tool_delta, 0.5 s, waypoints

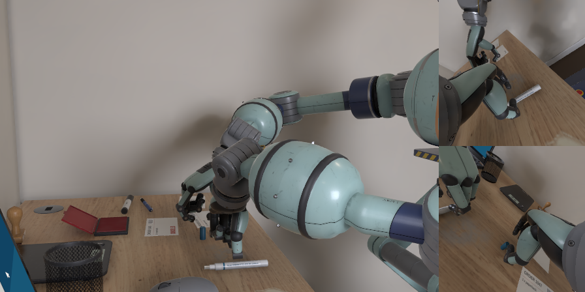R -41 302 903, -4 100 -3, -90 -5 -42, 15, tips 17 26 106, 17 68 108, 6 44 74, -10 40 66. L 25 312 753, 0 100 1, 18 1 -98, 15, tips 17 -26 106, 17 -68 108, 6 -44 74, -10 -40 66. Camera 340, 0 15 99, 100 0 0

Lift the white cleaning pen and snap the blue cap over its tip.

R501496529500500500501t500500500i500500500m500500500r500500500 L503501533500500500501t500500500i499500499m500500500r500501500
